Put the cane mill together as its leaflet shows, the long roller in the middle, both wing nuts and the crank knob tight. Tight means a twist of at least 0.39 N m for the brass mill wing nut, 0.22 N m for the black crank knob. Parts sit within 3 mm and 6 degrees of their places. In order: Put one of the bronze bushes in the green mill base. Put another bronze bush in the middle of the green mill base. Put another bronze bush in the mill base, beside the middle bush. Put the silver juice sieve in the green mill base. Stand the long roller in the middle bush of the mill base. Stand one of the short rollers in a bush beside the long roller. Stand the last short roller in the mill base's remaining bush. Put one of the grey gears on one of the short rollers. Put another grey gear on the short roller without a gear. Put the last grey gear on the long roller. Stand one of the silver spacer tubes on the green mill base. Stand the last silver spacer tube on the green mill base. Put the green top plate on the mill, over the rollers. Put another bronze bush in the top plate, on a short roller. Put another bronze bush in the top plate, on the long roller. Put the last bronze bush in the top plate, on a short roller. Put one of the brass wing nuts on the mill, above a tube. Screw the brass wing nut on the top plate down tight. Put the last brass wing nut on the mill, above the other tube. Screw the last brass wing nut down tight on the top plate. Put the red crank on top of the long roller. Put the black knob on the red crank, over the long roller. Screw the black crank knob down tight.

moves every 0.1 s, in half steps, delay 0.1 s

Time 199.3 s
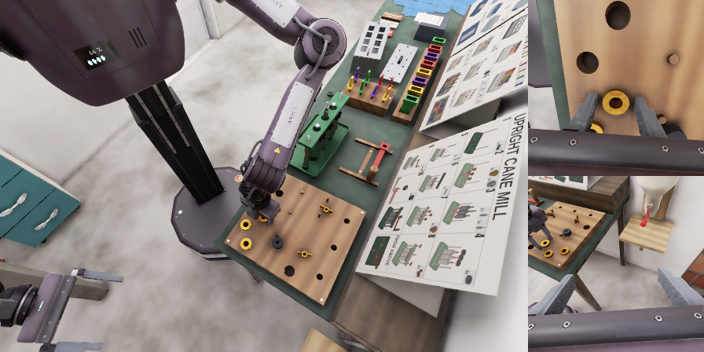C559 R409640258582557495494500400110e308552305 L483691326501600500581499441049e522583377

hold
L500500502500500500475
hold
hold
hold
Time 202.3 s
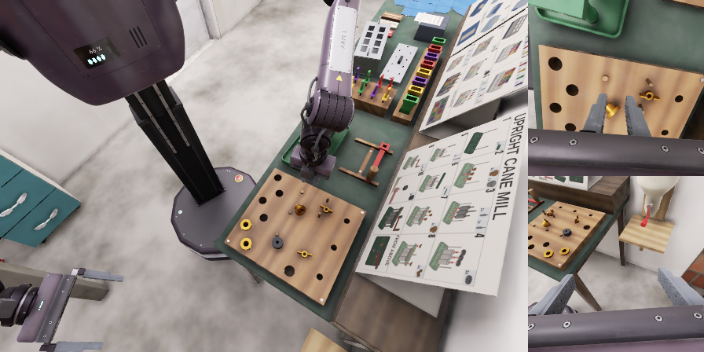C559 R409640258582557495494500400110e308552305 L520668344500600500589500455024e537563406

L496488490506480496500
L492492488510472496500
L492496484512466496500
L492500484512464498500
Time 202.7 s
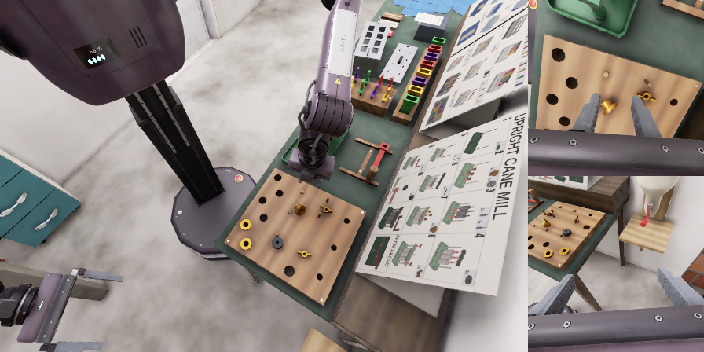C559 R409640258582557495494500400110e308552305 L518666341502600506595500470049e536565399

L490504484512466498500
L490504486512466498500e488496442
L490504486512466500500e488484438
L492504484512466500500e486482440
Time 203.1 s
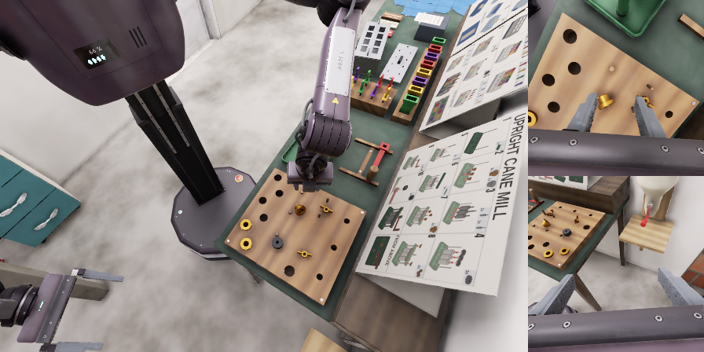C559 R409640258582557495494500400110e308552305 L516667337501599516600500497049e534564387

L490506484512464500500e482486440
L490504482512464502500e480486442
L490506484512466504500e478490446
L490510484512466504500e474494448
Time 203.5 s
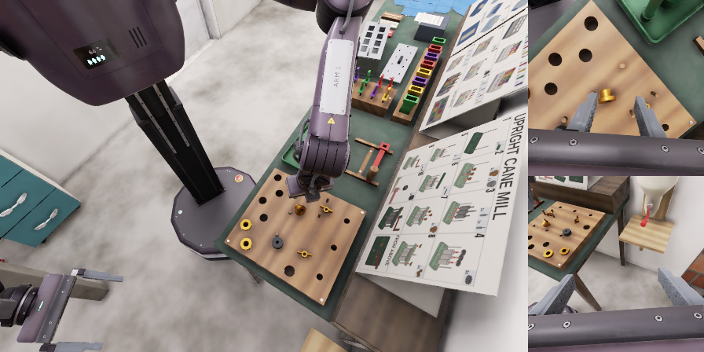C559 R409640258582557495494500400110e308552305 L514668333494597525597500524049e530561376

L488520484510466504500e472504452
L490526486508470504500
L494530492506482502500
L498530498502492500500
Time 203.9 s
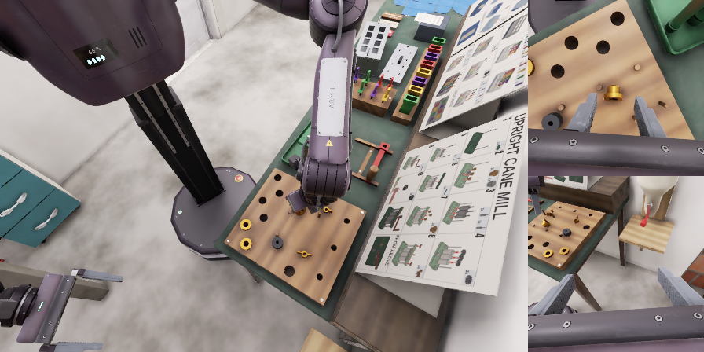C559 R409640258582557495494500400110e308552305 L512673329485594529589500546049e525564368

L500520502500498500500
R500498504
hold
hold
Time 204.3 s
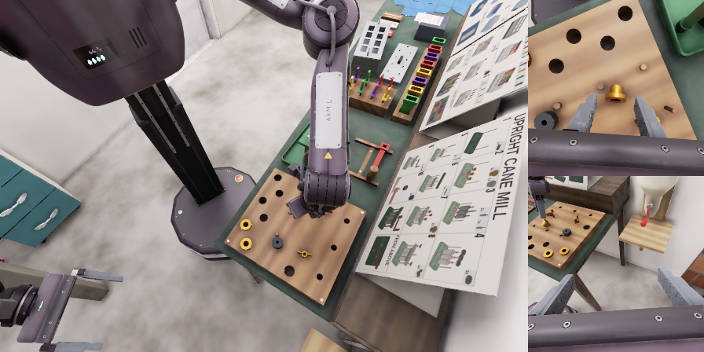C559 R409640258582557495494500400110e308552305 L512677329484594530588500548049e523566367

hold
L500504502
L500508504
L500510504
L502510504
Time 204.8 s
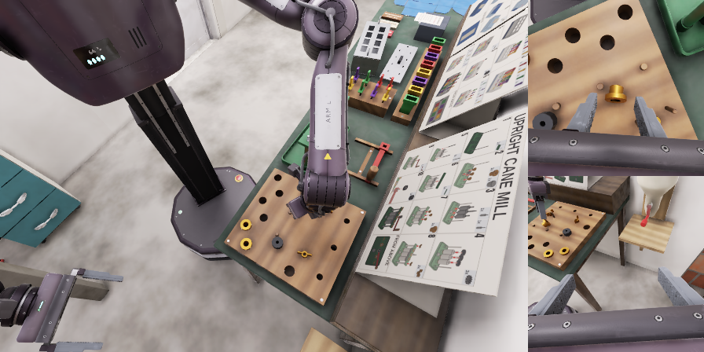C559 R409640258582557495494500400110e308552305 L512678329484594530588500548049e523567367

L500510504
L500510502
L500510502
L500510502
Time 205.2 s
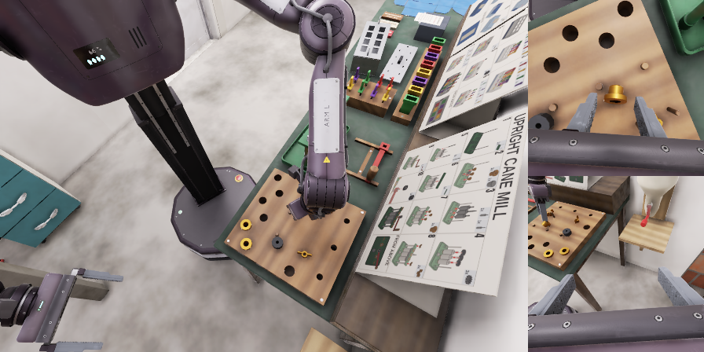C559 R409640258582557495494500400110e308552305 L512681329484594530588500548049e522568366

L500510504
L500510504
L500510504
L500510502
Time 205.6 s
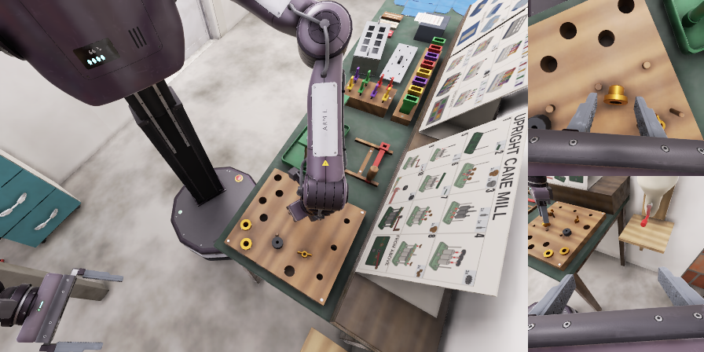C559 R409640258582557495494500400110e308552305 L512683329484594530588500548049e521570365

L500510502
L500510502
L502510504
L500510504
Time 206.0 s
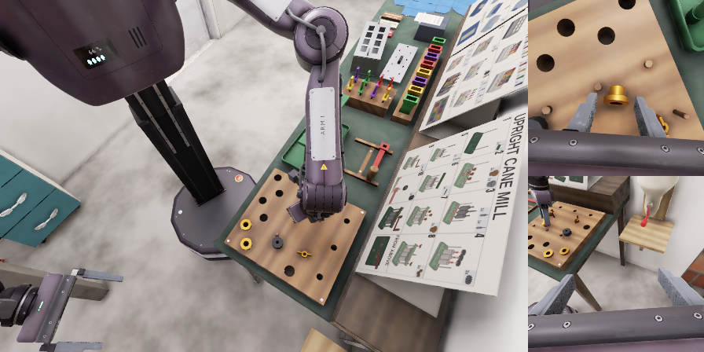C559 R409640258582557495494500400110e308552305 L512686329484594530588500548049e519572365

L500510504500500502500
L500510502
L500510502
L500508502
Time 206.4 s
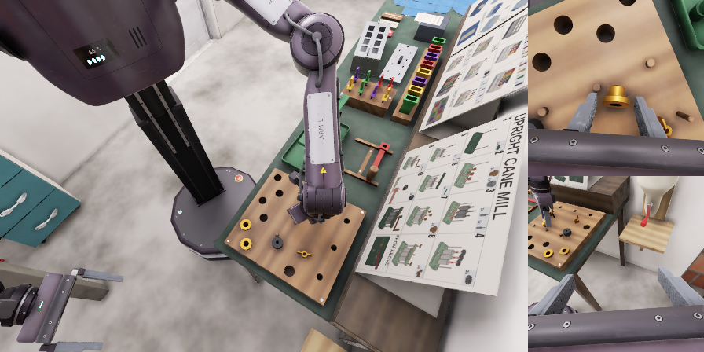C559 R409640258582557495494500400110e308552305 L512688329483594530588501548049e518573364

hold
hold
L500498504
hold
L500498502500500500475
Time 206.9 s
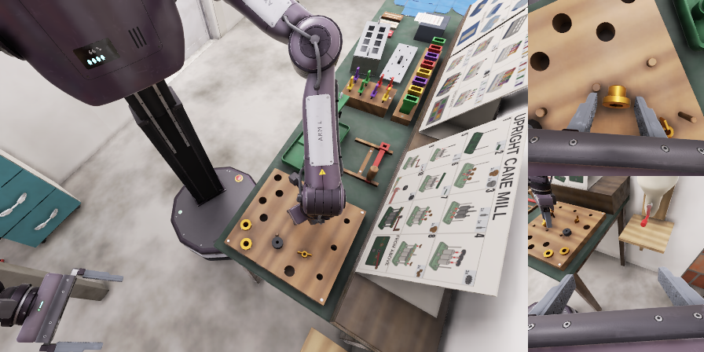C559 R409640258582557495494500400110e308552305 L512689329483594530588501548049e517574364

hold
hold
hold
hold
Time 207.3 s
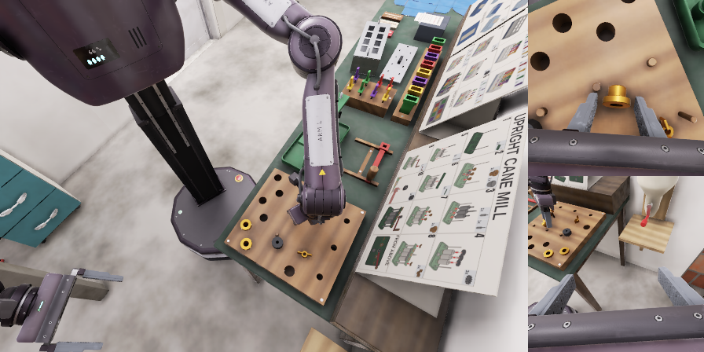C559 R409640258582557495494500400110e308552305 L512689329483594530588500548035e517574363

hold
L500494504
L500488504
L500480504
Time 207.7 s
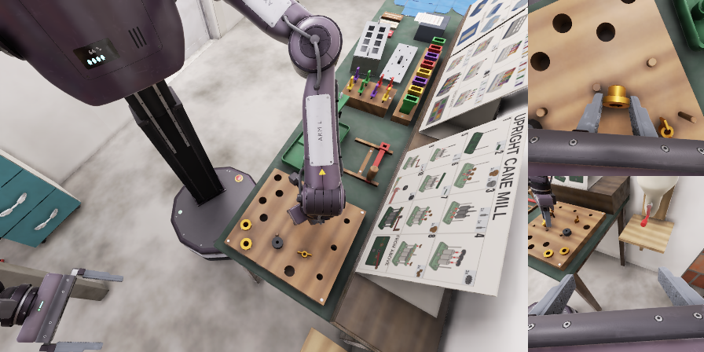C559 R409640258582557495494500400110e308552305 L512688329483594530588500548034e518573364

L502474504
L500472502496500498500
L500474498490500494500
L500480494482500490500
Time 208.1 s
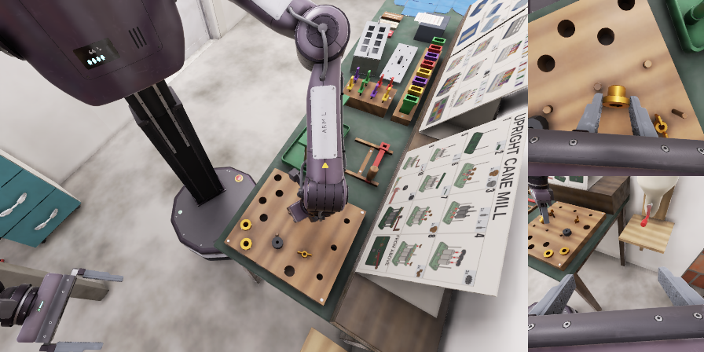C559 R409640258582557495494500400110e308552305 L512683329485595528588500548034e523569368

L498488494474500486500
L498492492468500484500
L498494490468500484500
L498496490468500484500
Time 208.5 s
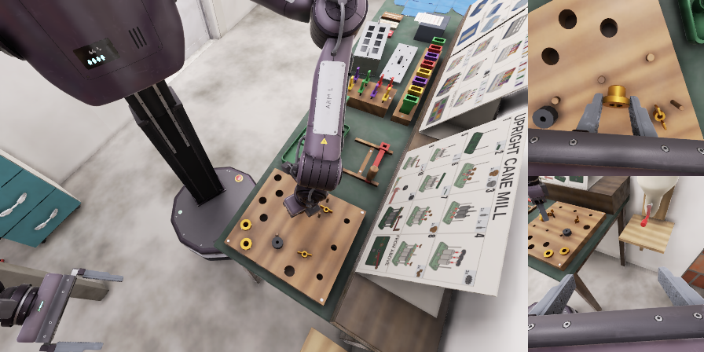C559 R409640258582557495494500400110e308552305 L512681326496600508588500547034e530566379

L498498490468500484500
L498498490468500484500
L498496490468500482500e512496532
L498496492468500482500
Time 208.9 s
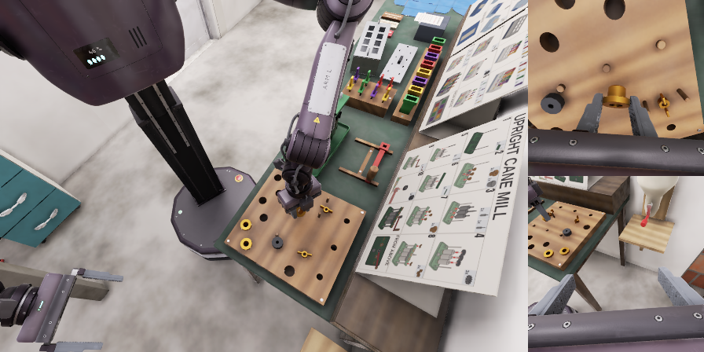C559 R409640258582557495494500400110e308552305 L511680324508598484588500547034e534565388

L498494492468500484500
L498496492468500484500
L498496492468500482500
L498496490468500482500
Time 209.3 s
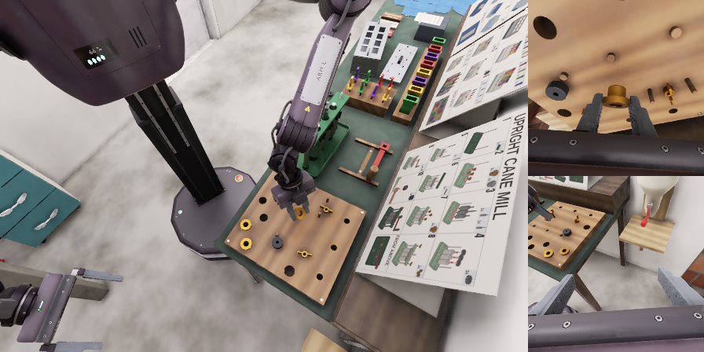C559 R409640258582557495494500400110e308552305 L511679321521590462588500548034e535566394

L498500492468502484500e496522514
L498506492468502484500e490536510
L498514494468500484500e482548496
L498520496476500486500e478550490
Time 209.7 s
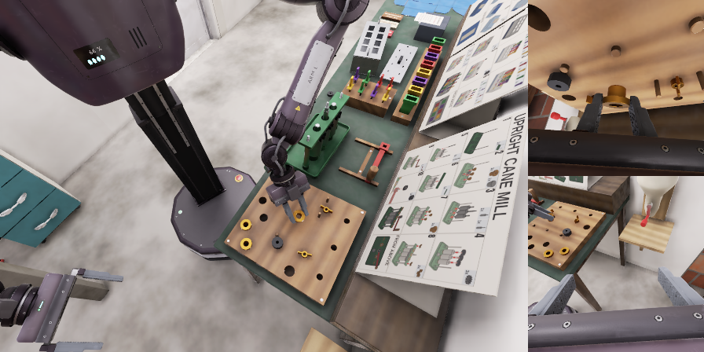C559 R409640258582557495494500400110e308552305 L510680319531575442588500548034e533573396

L500526498486502492500e480544498
L498522500e486532502
L498510502498500500500e492516500
hold
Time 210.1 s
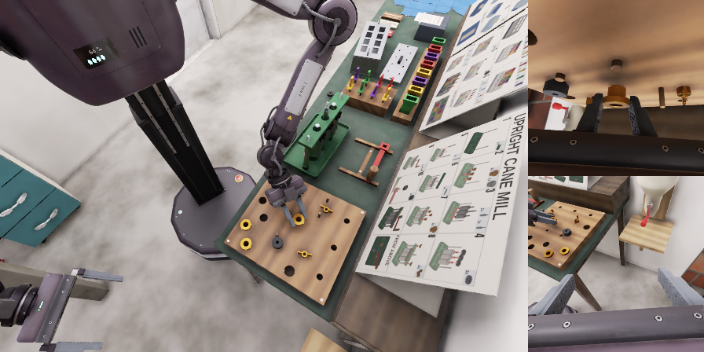C559 R409640258582557495494500400110e308552305 L510685318535568436588500547034e530580396

hold
hold
L500502500
L502504500e496508504
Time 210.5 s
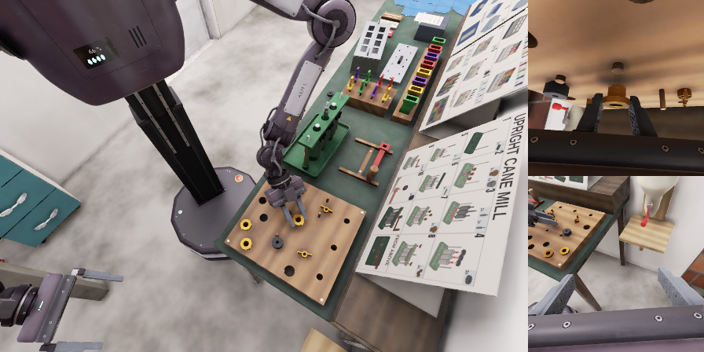C559 R409640258582557495494500400110e308552305 L510685318535568436588500548034e530580396

L502506500e496512510
L502508502e496512508
L500508502498502500500e496510504
L500508502e494508500
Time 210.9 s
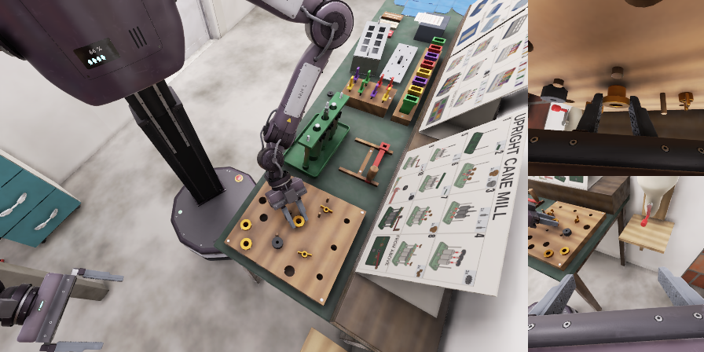C559 R409640258582557495494500400110e308552305 L511687318535568435588500547034e529582397

L500506502500500500500
hold
hold
L500500502500500500500
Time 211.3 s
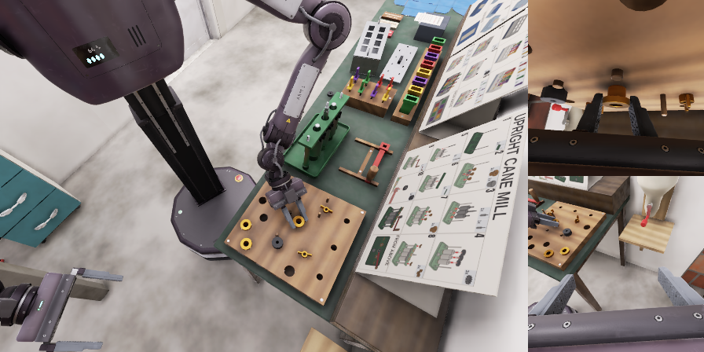C559 R409640258582557495494500400110e308552305 L511687318535567435588500547034e529583397

hold
hold
hold
hold
hold
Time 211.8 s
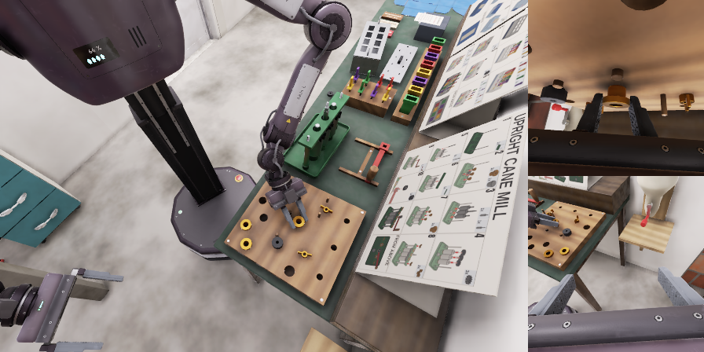C559 R409640258582557495494500400110e308552305 L511687318535567435588500548034e529583397

L500500502502500500515
hold
hold
hold
hold
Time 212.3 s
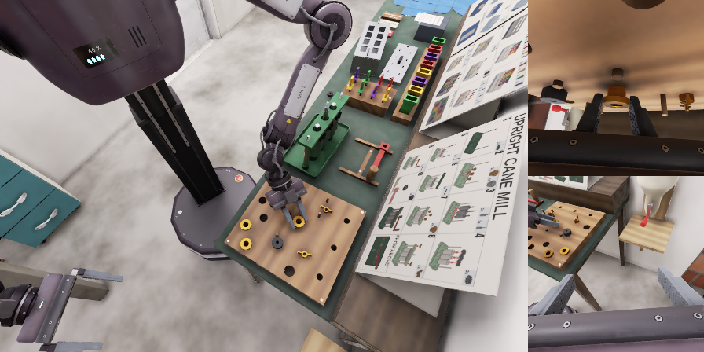C559 R409640258582557495494500400110e308552305 L511687318535568435588500548035e529583397

hold
L498496504
L496490510
L494480516
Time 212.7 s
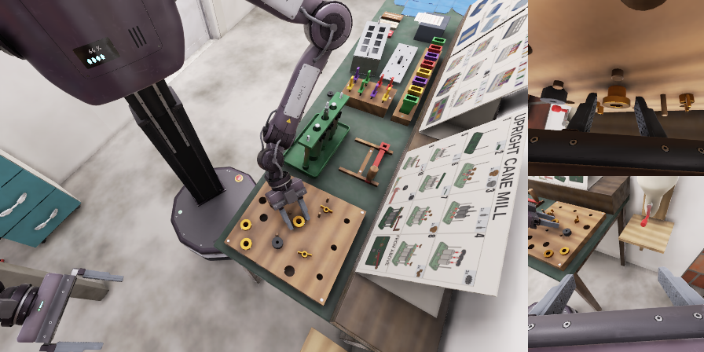C559 R409640258582557495494500400110e308552305 L510687318535568436588500547049e529582398

L490470520e508490524
L488466522e508492534
L490472520e506492528
L494480514
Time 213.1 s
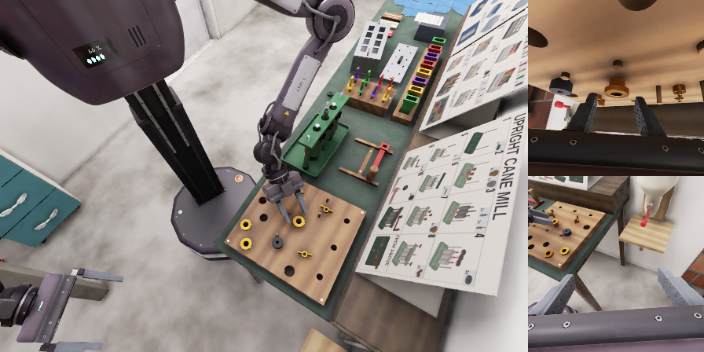C559 R409640258582557495494500400110e308552305 L508681322535568436588500547049e531580404

L498488508
hold
hold
L500496502
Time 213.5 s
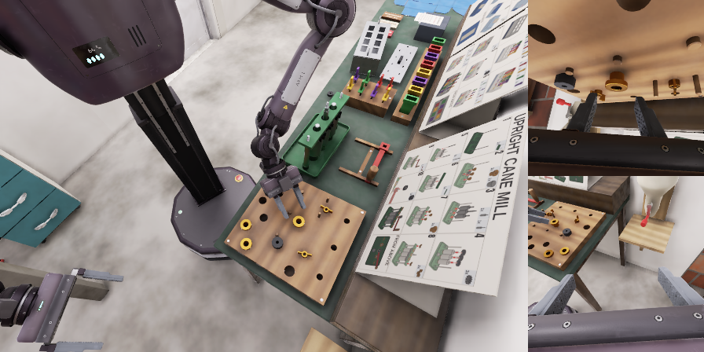C559 R409640258582557495494500400110e308552305 L508679323535568436588500548049e531579405

L500486502502502502500
L500476500506502504500
L502474496514502508500
L500476494524504514500
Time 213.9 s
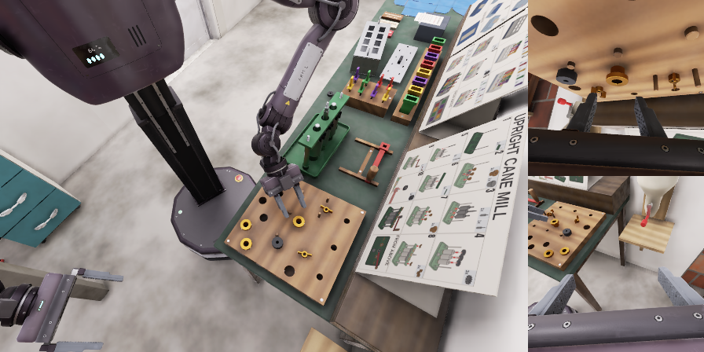C559 R409640258582557495494500400110e308552305 L508675323532573439589500546049e533575408

L502482494530506516500
L504490496532506516500
L506496496532506516500
L506498496534506516500
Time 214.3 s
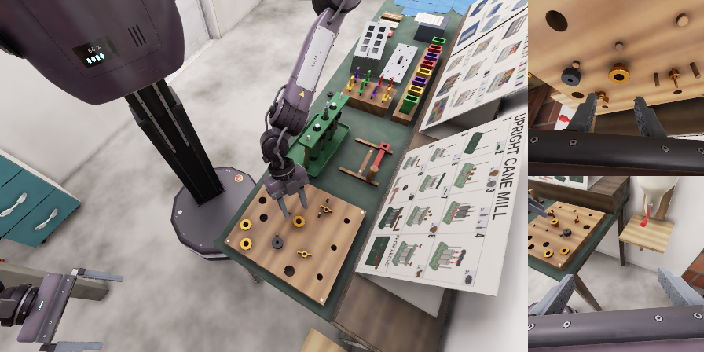C559 R409640258582557495494500400110e308552305 L508672321520587456591500542049e535571407

L504500498534506514500
L504502498534506514500
L504504496534506514500
L502506496534504514500
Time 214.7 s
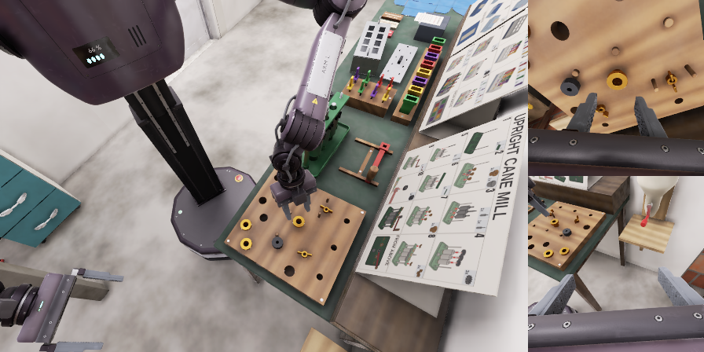C559 R409640258582557495494500400110e308552305 L509673320509597479593500538049e533572396

L502512498532504514500
L502520498528506512500
L502526500518504506500
L500528502508500502500
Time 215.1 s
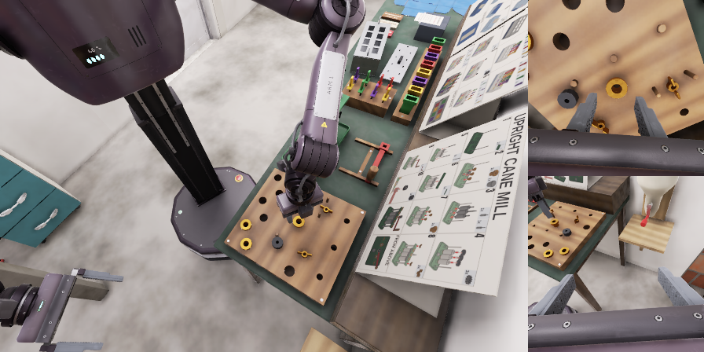C559 R409640258582557495494500400110e308552305 L510677319500600498594501535049e529574384

L500518504
L500504504500500500500
hold
hold
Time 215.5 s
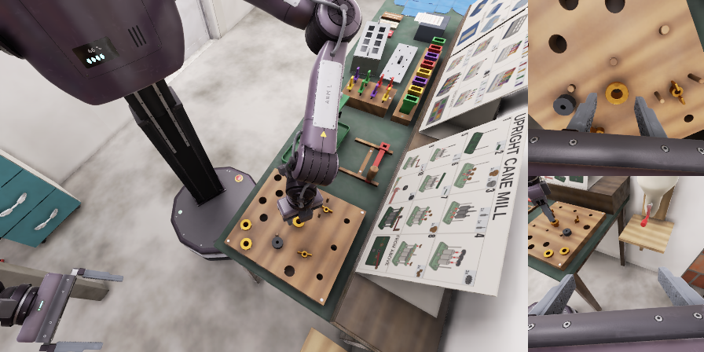C559 R409640258582557495494500400110e308552305 L510679319500600500594500535049e528575382

L502508502
L502516502
L502524502
L502528502500500500500
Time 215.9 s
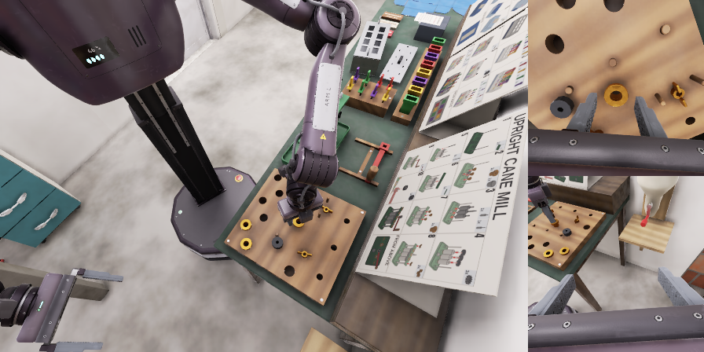C559 R409640258582557495494500400110e308552305 L510683319500600500594500535049e527576382

L500524502
L500516502
L500508502
hold
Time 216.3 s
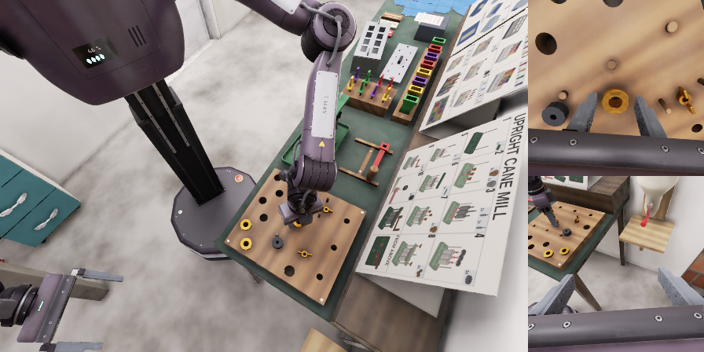C559 R409640258582557495494500400110e308552305 L510687319500600500594500535049e526578381

hold
hold
L502498502500500500475
hold
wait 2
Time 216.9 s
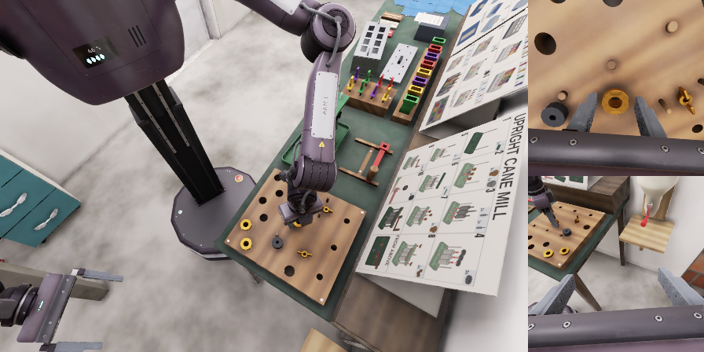C559 R409640258582557495494500400110e308552305 L510687319500600500594500535049e526578381

hold
hold
hold
hold
L500494504
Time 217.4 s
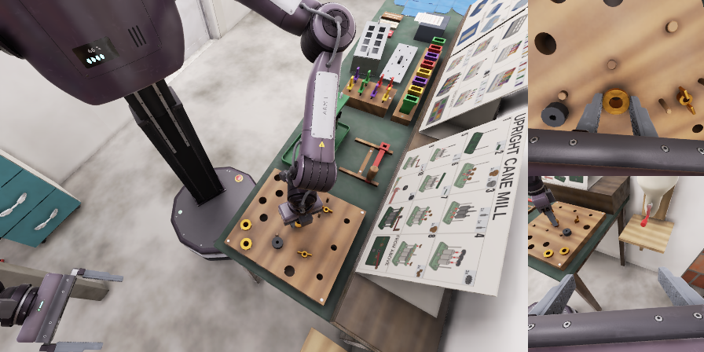C559 R409640258582557495494500400110e308552305 L510687319500600500594500535035e526578381

L500484504
L500472502
L500462502e510478498
L504454508
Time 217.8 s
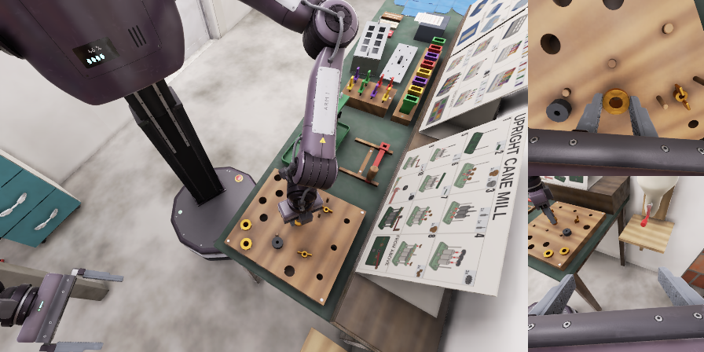C559 R409640258582557495494500400110e308552305 L510683319500600500594500535035e527577382

L512446522500502500500
L522444542
L536446564500502500500
L544454580500504500500
